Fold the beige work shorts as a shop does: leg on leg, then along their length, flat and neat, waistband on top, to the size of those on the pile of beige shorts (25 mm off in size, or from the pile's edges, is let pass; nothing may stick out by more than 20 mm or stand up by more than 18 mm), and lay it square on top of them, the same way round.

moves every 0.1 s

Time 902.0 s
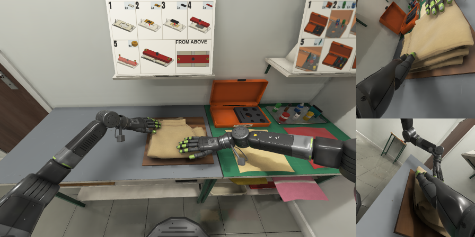C544 R522640323460592500408460502029t555604574i527643597m505653602r482644598l460623585e615570281 L453638354500599512413506451029t555396574i526357597m504347602r482355597l461377585e396601270 E500541

Li500500501
hold
hold
hold
Li501501500
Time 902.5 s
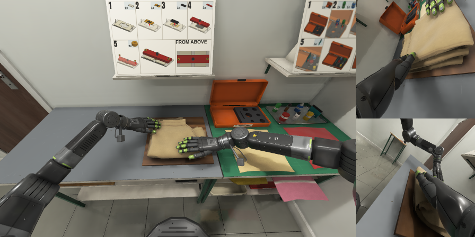C544 R522640323459591500409459502029t555604574i527643597m505653602r482644598l460623585e615571281 L453638354500599512413506451029t555396574i526356597m504347602r482355597l461377585e396601270 E500541

R499500501
Li501500499m497519517
R499500501
hold
Lm497519517
Li500501501
R500500501
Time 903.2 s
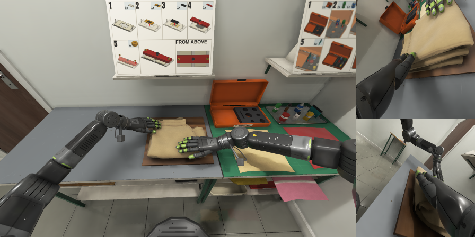C544 R522640324459591500409459502029t555604574i527643597m505653602r482644598l460623585e615571281 L453638354500599512413506451029t555396574i527356596m505346602r482355597l461377585e396601270 E500541

R499502501
R499504501500500501500
R498505501500501502500
R499506501500501503500 Li500501501
